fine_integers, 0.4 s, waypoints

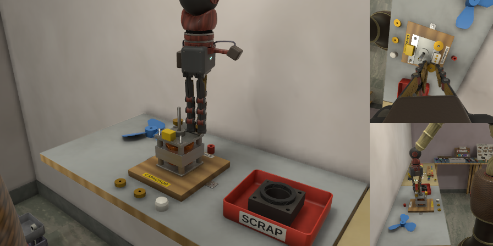R 617 141 131, 0 0 -100, 84 55 0, 22. Camera 171 -415 422, 54 75 -38, 80 -59 -1
61714,14060,13127,14938,27619,-65,2231

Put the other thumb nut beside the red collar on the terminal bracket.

61648,14033,13011,14959,27652,-82,3548
